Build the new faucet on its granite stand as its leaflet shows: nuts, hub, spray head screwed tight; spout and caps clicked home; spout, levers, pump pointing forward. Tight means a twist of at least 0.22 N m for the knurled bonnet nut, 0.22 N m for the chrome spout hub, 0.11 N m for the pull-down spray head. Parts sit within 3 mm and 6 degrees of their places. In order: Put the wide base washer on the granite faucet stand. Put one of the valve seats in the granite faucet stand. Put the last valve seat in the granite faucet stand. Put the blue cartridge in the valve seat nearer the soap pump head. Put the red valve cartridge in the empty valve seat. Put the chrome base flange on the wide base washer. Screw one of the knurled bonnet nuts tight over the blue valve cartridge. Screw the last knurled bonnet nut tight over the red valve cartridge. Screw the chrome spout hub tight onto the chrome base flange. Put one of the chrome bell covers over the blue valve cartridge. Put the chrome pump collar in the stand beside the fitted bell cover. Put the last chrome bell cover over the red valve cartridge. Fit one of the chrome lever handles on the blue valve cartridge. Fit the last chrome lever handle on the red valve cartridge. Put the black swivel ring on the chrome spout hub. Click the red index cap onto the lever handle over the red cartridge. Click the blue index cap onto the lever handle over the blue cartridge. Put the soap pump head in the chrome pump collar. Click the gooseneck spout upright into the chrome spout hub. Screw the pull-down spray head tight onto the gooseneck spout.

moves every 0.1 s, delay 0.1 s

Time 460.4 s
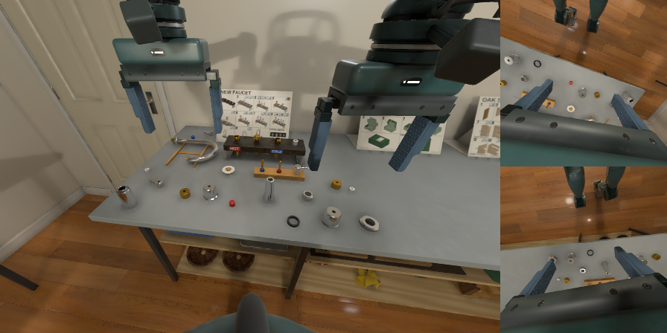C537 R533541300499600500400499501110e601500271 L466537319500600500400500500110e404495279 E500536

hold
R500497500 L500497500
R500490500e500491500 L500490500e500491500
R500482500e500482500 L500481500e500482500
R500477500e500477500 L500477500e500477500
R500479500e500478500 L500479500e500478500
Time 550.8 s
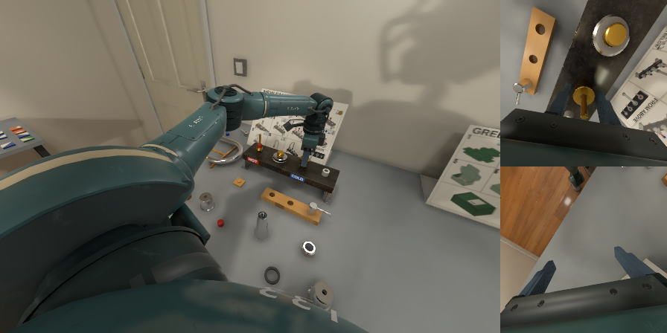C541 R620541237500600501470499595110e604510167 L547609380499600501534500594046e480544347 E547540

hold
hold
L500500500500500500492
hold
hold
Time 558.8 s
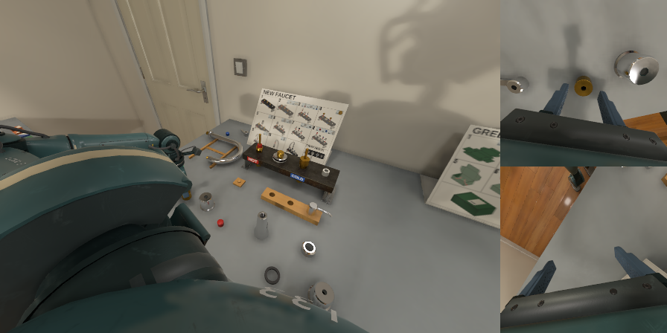C541 R620541237500600501470499595110e604510167 L432628358500600500547500412056e389547303 E547540

L500519501500501500500
L500520501
L500514500
hold
L500502500
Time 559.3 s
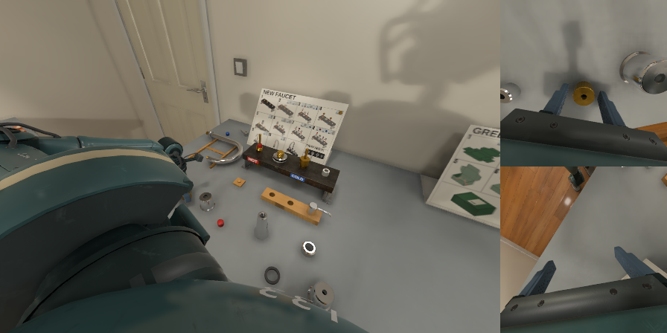C541 R620541237500600501470499595110e604510167 L432635359500600500546500411056e390547306 E547540

L500500500
L500500500500500500492
hold
hold
L500500500500500500492
hold
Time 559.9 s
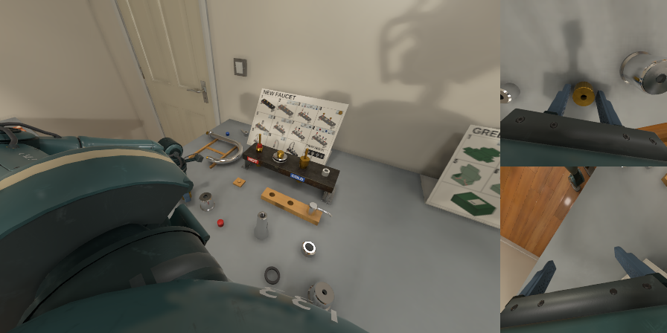C541 R620541237500600501470499595110e604510167 L432636359500600500546500411043e390547306 E547540

L500500500500500500492
hold
L500500500500500500492
hold
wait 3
L504489503500492500500e500504499
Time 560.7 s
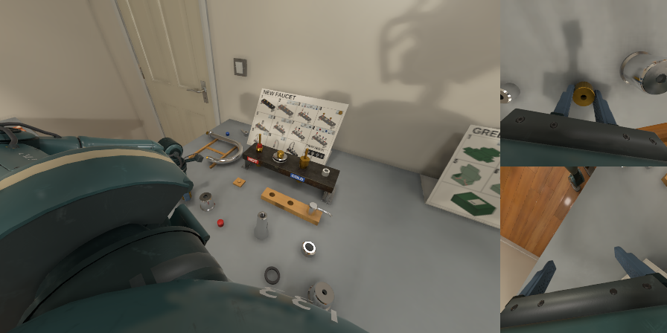C541 R620541237500600501470499595110e604510167 L432636359500600500547500411036e390547306 E547540

L509478506500482500500e499504498
L517473511501473500500e503502506
L524474515500467500500e509501517
L528475518500464500500e512500522
L529476519500463500500e514501523
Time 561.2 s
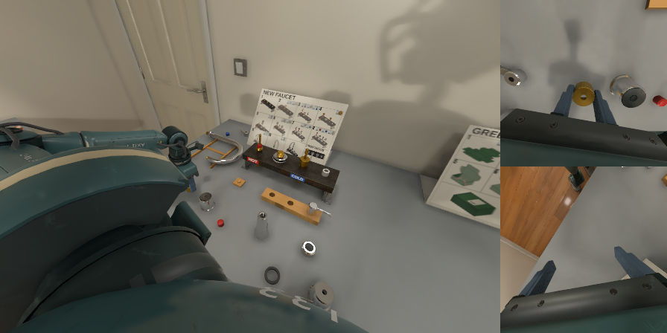C541 R620541237500600501470499595110e604510167 L439626363500600500574500433036e392548309 E547540

L530477519500463500500
L529479519500464500500
L530479519500463500500
L531479519500463500500
L530479519500463500500
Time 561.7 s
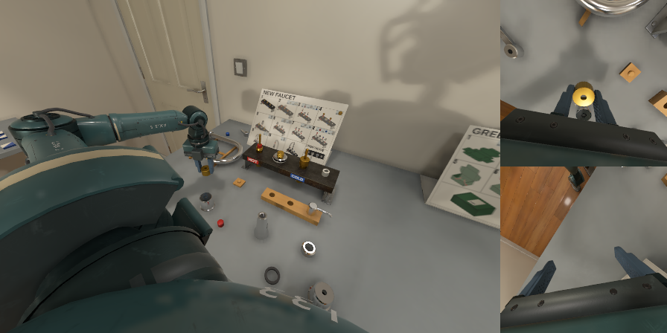C541 R620542237500600501470499595110e604510167 L454614373500600500600500494036e400548322 E547540

L531479519500463500500
L530480520500464500500
L531480520500463500500
L531480520501463500500
L530479519501463500500
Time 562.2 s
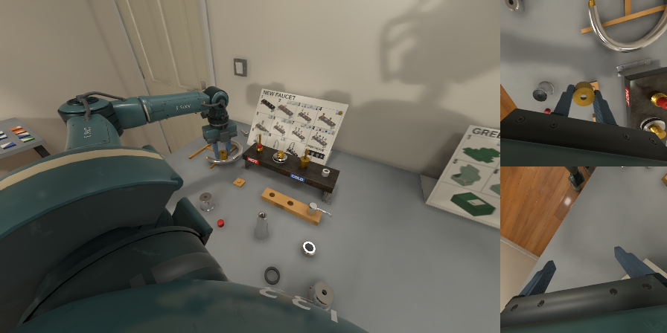C541 R620542237500600501470499595110e604510167 L470604383500600500582501557036e414544334 E547540

L529480519500464500500
L530480519500464500500e534488517
L531480519500463500500
L531480520501463500500
L531482520500463500500
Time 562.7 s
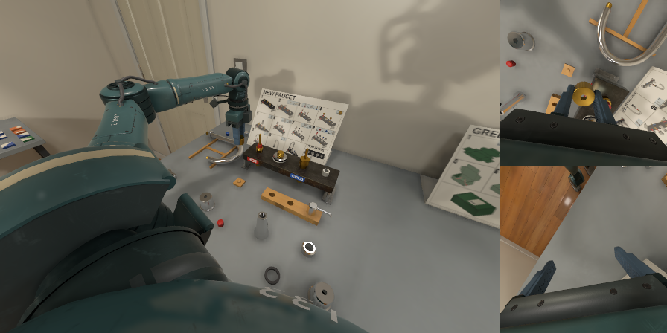C541 R620541237500600501470499595110e604510167 L486593394500600500530500596036e430539344 E547540

L532484520500464500500
L531488519501466500500
L528492518501469500500
L520500513501476500500
L510507507500485500500
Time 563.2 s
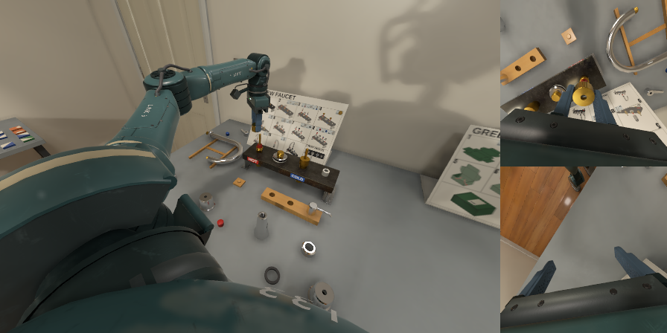C541 R620541237500600501470499595110e604510167 L502586404500600500467500594036e452535349 E547540

L503508503500493500500
L501506501
L500504500
L500502500500500500500
hold
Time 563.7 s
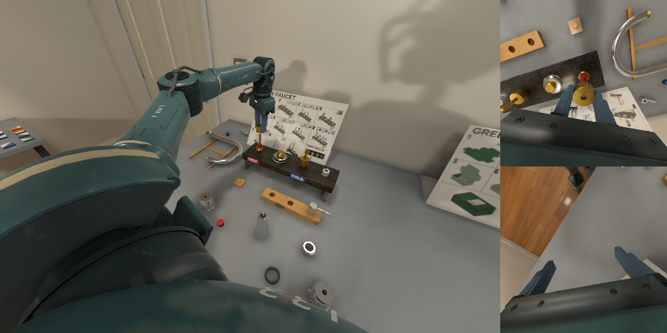C541 R620541237500600501470499595110e604510167 L505589406500600500454500589036e456536349 E547540

hold
hold
L499505500
L499511499501500500500
L499516499
L500519500
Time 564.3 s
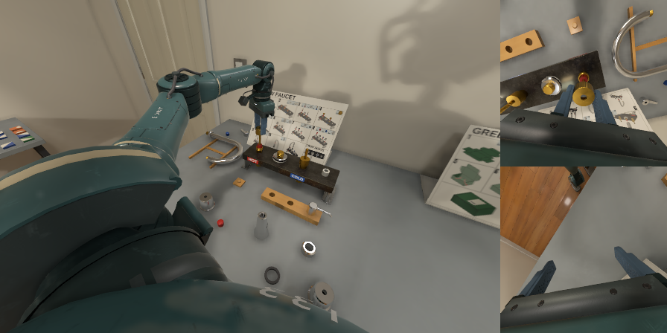C541 R620541237500600501470499595110e604510167 L504592406500600500454499589036e455537349 E547540

L500522500
L501525500
L500526500
L500524500
L500518500
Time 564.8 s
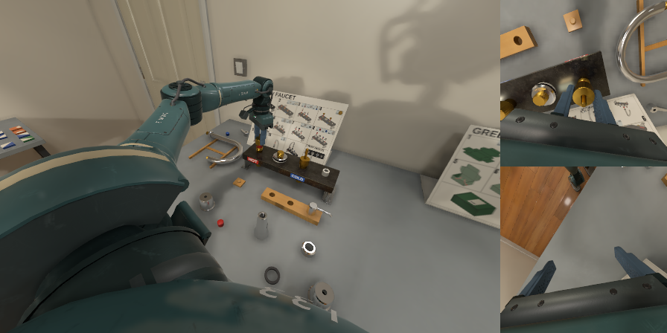C541 R620541237500600501470499595110e604510167 L504604406499600500454499589036e455542350 E547540

L500511500
L500505500
hold
hold
L500501499500522500500
Re500500500 L500501500500544500500e501498500
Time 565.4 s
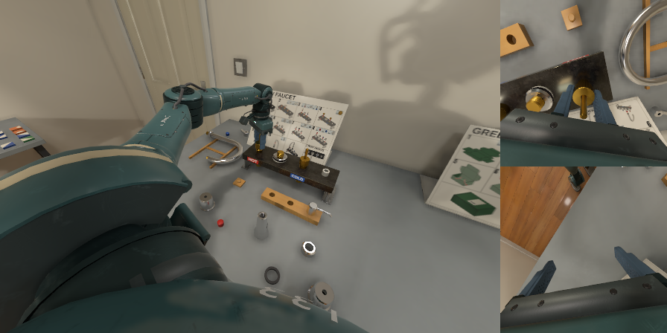C541 R620541237500600501470499595110e604510167 L504608406500600500454499589036e455544350 E547540

L500501499500555500500
L500501499500556500500
L500501499500555500500
L500501499500555500500
L500501499500555500500
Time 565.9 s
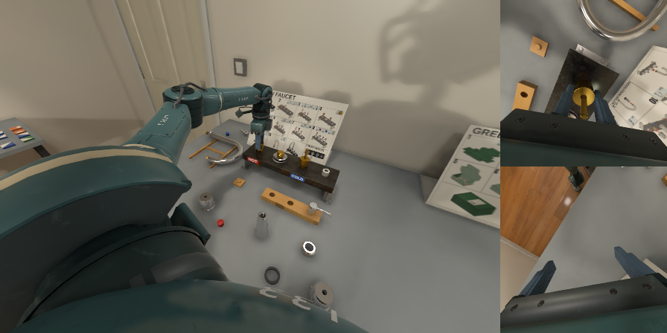C541 R620541237500600501470499595110e604510167 L504608406500600500542500591036e455544350 E547540

L500501499500556500500
L500501499500557500500
L500501499500556500500
L500501499500556500500
L500501499500556500500e500498501
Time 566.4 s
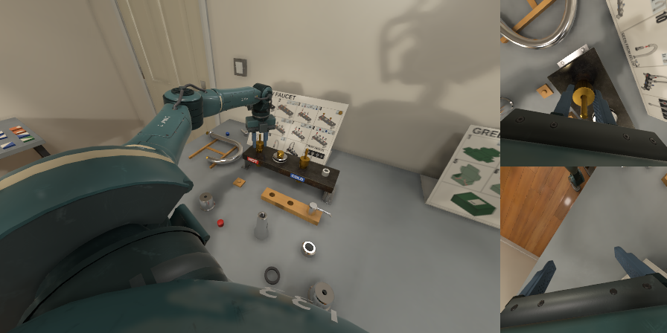C541 R620541237500600501470499595110e604510167 L504608406500600500599500514036e455545350 E547540

L500501499500556500500
L500501499500555500500
L500501499500555500500
L500501499500556500500
L500501499500556500500
